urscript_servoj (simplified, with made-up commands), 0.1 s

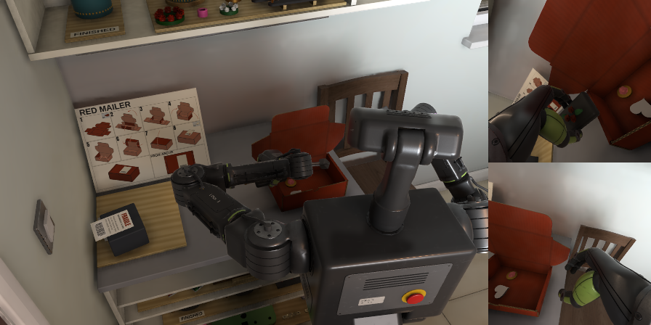R joints 43 33 -19 116 47 -91 46, 519 -161 983, 9 41 -91, 100 -1 10, 40, tips 15 20 124, 24 74 125, 6 74 125, -10 40 66, -22 39 60. L joints 78 35 -87 124 27 -111 84, 475 152 913, 20 30 -93, -95 -17 -26, 52, tips 16 -14 124, 24 -81 126, 7 -81 126, -10 -43 56, -22 -42 51. Torso joints 362. Base. Camera -445 299 1794, 75 -6 -66, -11 -99 -3
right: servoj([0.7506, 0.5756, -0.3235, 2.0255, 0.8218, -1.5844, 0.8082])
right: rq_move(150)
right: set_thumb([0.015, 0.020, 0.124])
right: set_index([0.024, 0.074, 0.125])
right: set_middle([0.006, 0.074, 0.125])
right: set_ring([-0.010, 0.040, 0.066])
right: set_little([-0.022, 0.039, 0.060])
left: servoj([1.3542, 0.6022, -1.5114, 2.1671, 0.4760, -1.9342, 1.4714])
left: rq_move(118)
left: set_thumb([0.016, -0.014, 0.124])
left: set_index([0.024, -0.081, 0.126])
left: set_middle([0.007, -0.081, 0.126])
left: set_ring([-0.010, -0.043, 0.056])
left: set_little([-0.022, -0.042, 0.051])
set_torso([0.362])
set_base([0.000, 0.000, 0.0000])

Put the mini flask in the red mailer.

right: servoj([0.7451, 0.5766, -0.3226, 2.0279, 0.8207, -1.5810, 0.8076])
right: set_thumb([0.015, 0.020, 0.125])
right: set_middle([0.006, 0.074, 0.126])
right: set_ring([-0.010, 0.040, 0.067])
right: set_little([-0.021, 0.039, 0.059])
left: servoj([1.3579, 0.4629, -1.5201, 2.0476, 0.4745, -1.9509, 1.4867])
left: rq_move(157)
left: set_thumb([0.018, -0.044, 0.118])
left: set_index([0.022, -0.066, 0.124])
left: set_middle([0.006, -0.066, 0.122])
left: set_little([-0.021, -0.042, 0.051])
set_torso([0.363])
set_base([0.000, 0.000, 0.0002])
